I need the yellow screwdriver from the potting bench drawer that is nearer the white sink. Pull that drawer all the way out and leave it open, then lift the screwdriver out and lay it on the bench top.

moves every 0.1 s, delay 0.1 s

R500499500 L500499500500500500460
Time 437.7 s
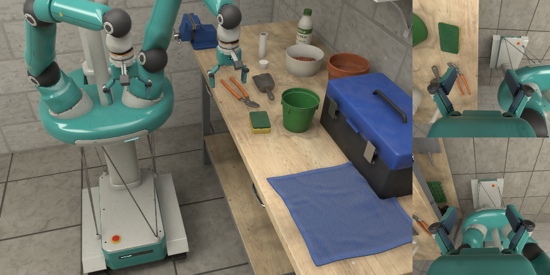C539 R441661488500600500403500477096e380608525 L514676533500600500403500477096e475599591

R494499502 L498502496500500498460
R486499505 L496508490501500495460
R475498508 L493516481502500491460
R465498511 L491523472503500487461
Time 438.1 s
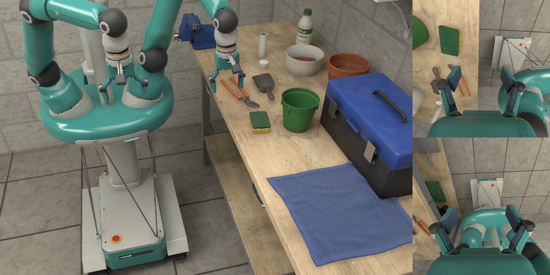C539 R437661489500600500403500477096e377606526 L513679530505600501403505477074e476599590

R458498513 L489527467504500484500
R455499514 L488528465504500483500
R455499515 L487528465503500483500
R455498515 L488528465503500483500
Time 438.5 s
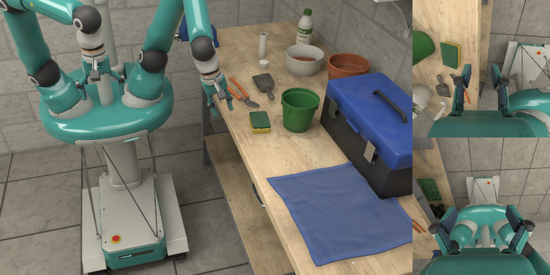C539 R418661495501600500403500477096e359600532 L509692516529596508407530479042e480601576

R455498515 L489529465503500483500
R455499514 L489529465503500483500
R456499514 L492529466503499483500
R459498513 L496528467503499483500
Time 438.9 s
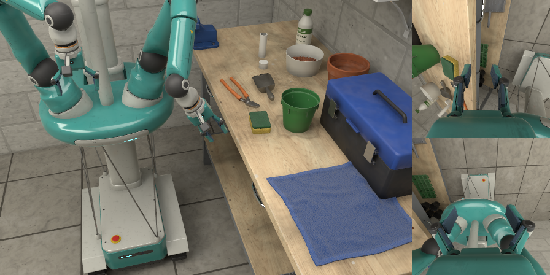C539 R399661502501600500403501477096e341597541 L504705500552584513418554481042e480608551

R468498511 L501529468503500483500
R478498508 L506529468503500483500
R487498504 L512530469504500483500
L516530470504500483500
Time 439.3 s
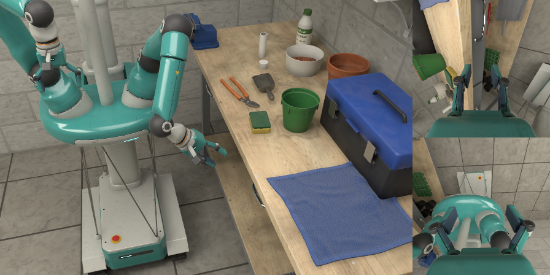C539 R386661506501600500403500477096e329597549 L505718485572567517435574484042e475624526

L519530471504500483500
L522530472504500483500
L526528477503500485500
R500499501 L530525485502500488500
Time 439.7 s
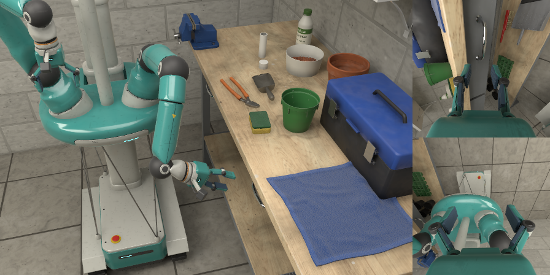C539 R385661506500600500403500477096e329598550 L513732472586546521455589490042e472649510

L533521494501501493500
L536517504501501497500
L534512508500500499500
L527509507
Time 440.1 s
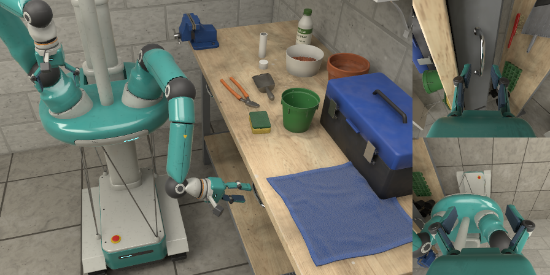C539 R385661506500600500403500477096e329598550 L527742470590537522464593492042e477666507

L521506505
L517505505
L511503504
hold
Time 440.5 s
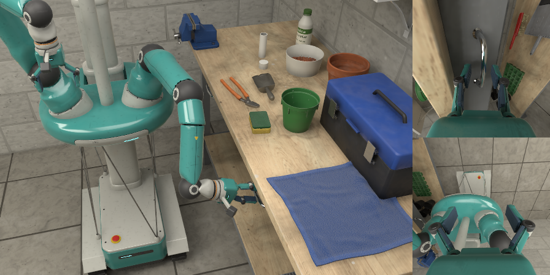C539 R385661506500600500403500477096e329598550 L536745473590537522464593491042e482670509

hold
hold
hold
hold
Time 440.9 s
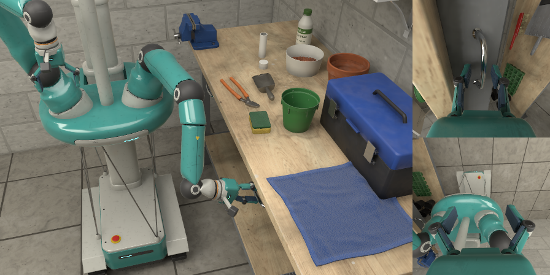C539 R385661506500600500403500477096e329598550 L536745473590537522464593491042e483670509

R500498501 L500498501
hold
R500498501 L500498501
hold
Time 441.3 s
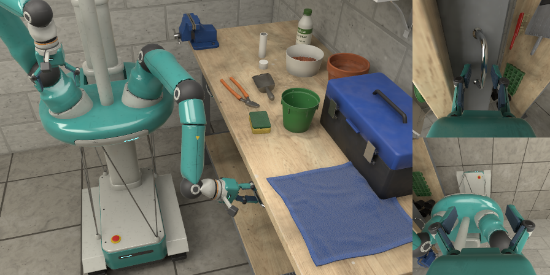C539 R385660506500600500403500477096e329598550 L536745473590537522464593491042e483670509

hold
L501500500500500500460
L503503501500500500460
L504506502500501500460
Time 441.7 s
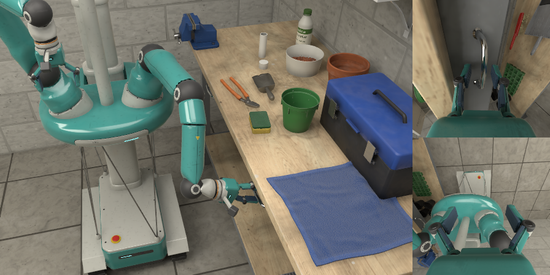C539 R385660506500600500403500477096e329598550 L537745473590537522464593491042e483670509

L503505502
L499501500500500500466
L489498498
L477500494500500501500
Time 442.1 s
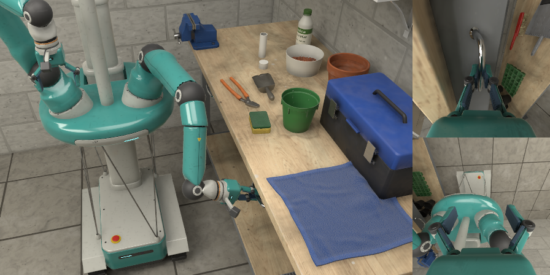C539 R386660506500600500403500477096e329598550 L538747473590537522464593491011e484672509

L459500490500500502500
L443500486499501505500
L436500485497501508500
L441501486496500511500
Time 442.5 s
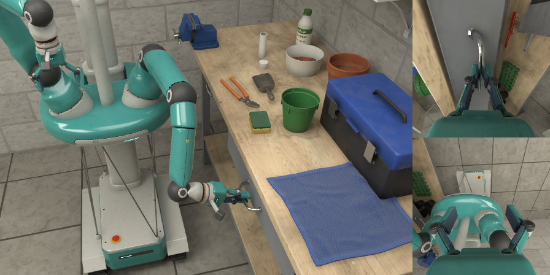C539 R385660506500600500403500477096e329598550 L523747470589541522460591492010e477671506

L444501486495500514500
L443501486495500514500
L441502486495501514500
L441502486495501514500
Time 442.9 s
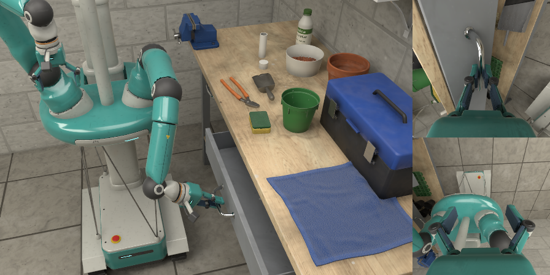C539 R386660506500600500403500477096e329598550 L501747465580557521445582489010e466665504

L441502486495500514500
L441502486495500514500
L441503486495500514500
L442503486495500514500
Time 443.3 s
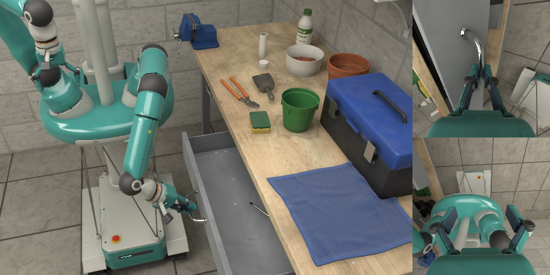C539 R386660506500600500403500477096e329598550 L479747460568571518430570486011e456660503

L442503486494500514500
L444504486494500514500
L451504488495500512500
L459504490496500510500
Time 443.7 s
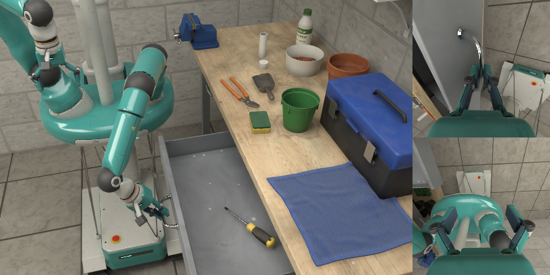C539 R386660506500600500403500477096e329598550 L457747455554583515419556483011e446659502

L466503492497500507500
L472503493
L478503495498500503500
L482502496
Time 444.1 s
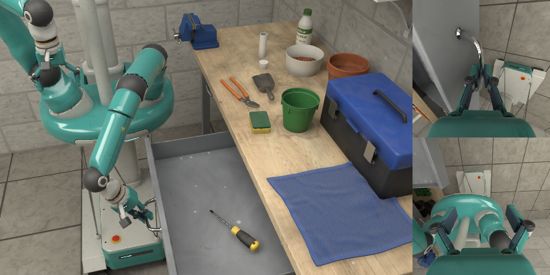C539 R386660506500600500403500477096e329598550 L446747452549586514415550483011e440661502

L484502496
L485502497
L488502497
hold
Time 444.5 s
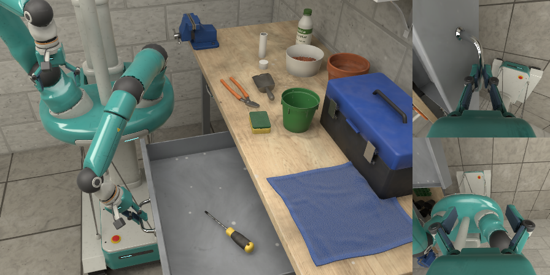C539 R386660506500600500403500477096e329598550 L443747451548587514415550483011e437662502

hold
hold
L495501499498500502516
L498499500
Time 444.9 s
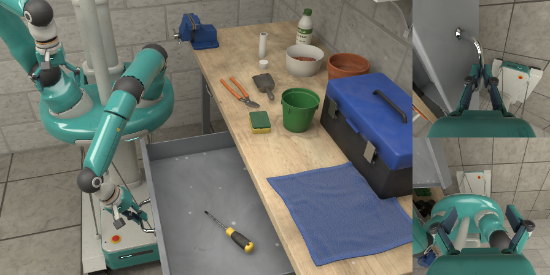C539 R386660506500600500403500477096e329598550 L443747451548587514415550483011e437662502

L499499500
hold
hold
L498498500
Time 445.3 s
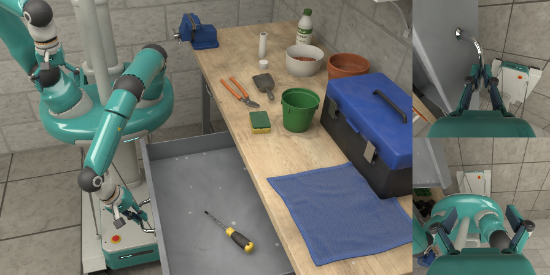C539 R385660506500600500403500477096e329598550 L443747451547587513414549483011e438661502

L495491499
L492481498
L492472497499499501500
L495467497498498502525
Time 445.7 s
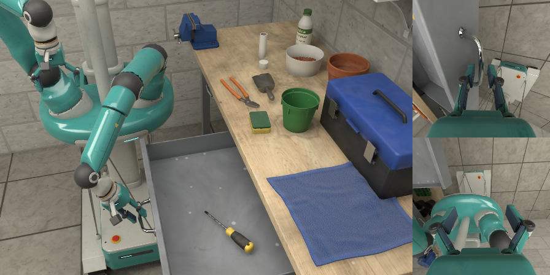C539 R385660506500600500403500477096e329598550 L440742450546588512414548482027e437659503

L505461497496496503500
L517459498493494505500
L529463499492493506500
L537470499492493507500
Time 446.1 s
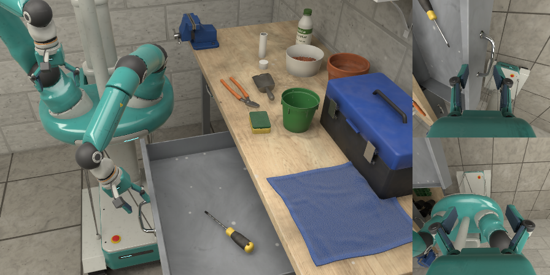C539 R385660506500600500403500477096e329598550 L445725449540591508413541472052e441647507

L543482498492493507500
L547492498492493506500
L548498498492493505500
L549501497492493505500
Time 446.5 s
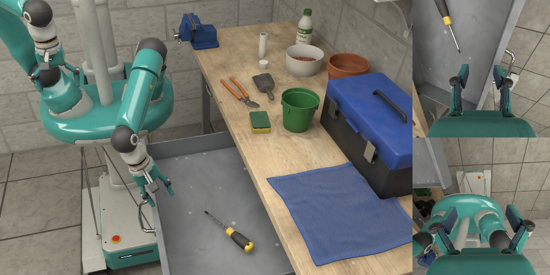C539 R385660506500600500403500477096e329598550 L464719448531595500413528459052e457636512

L548505497492493506500
L547509497492493506500
L546513496492493506500
L545517495492493506500
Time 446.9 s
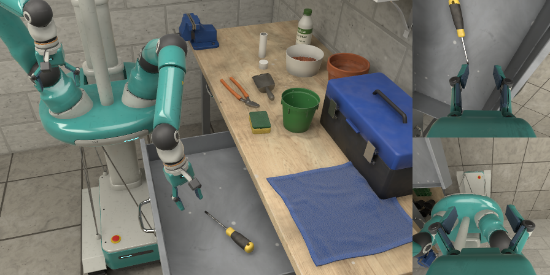C539 R385660506500600500403500477096e329598550 L485723446522597492417515447052e471635516

L544520495492493505500
L542521495492494505500
L540520495492494505500
L536518496493494505500
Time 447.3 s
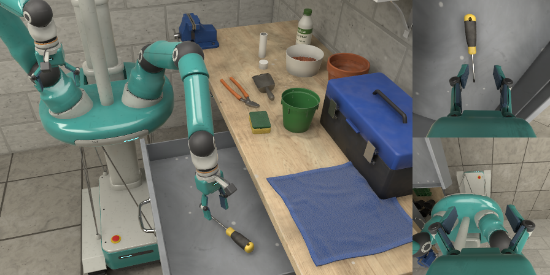C539 R385660506500600500403500477096e329598550 L504732444515597482422501438052e483642518

L527513498494496503500
L517508498496498502500
L507502499
L502499500
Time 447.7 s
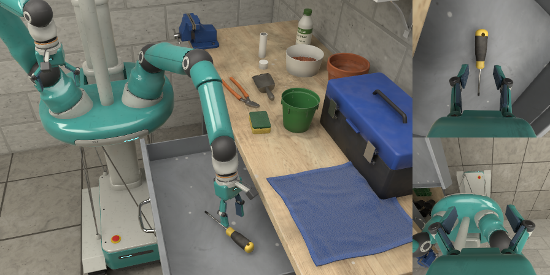C539 R385660506500600500403500477096e329598550 L515738443511596476426492434052e490649519

hold
L500499501
L500500500
L501506497500500499500
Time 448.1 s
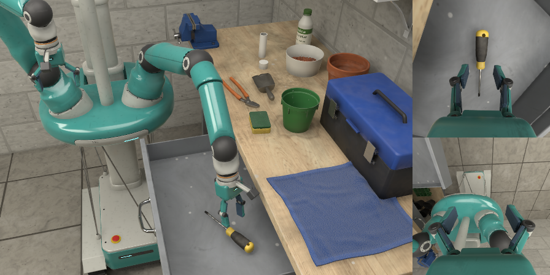C539 R385660506500600500403500477096e329598550 L515738443511596476425492434052e491649519

L503513494501500499500
L504518493501500499500
L504520493501500498500
L504521494
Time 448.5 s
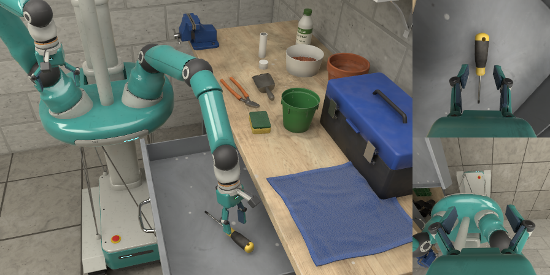C539 R385660506500600500403500477096e329598550 L517744440513596477425494434052e490655516

L503520495
L503517496
L502513497
L501507499
